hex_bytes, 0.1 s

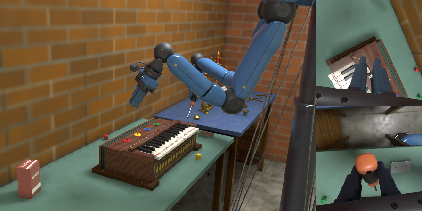R 230 491 1965, -1 100 0, 94 1 -35, 32. L -79 353 1298, -47 88 2, -39 -23 89, 15. Base. Camera 677, 1 27 96, 100 -4 0

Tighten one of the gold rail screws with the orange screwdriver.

800800800800800800FFF800800800800800800D86800800800
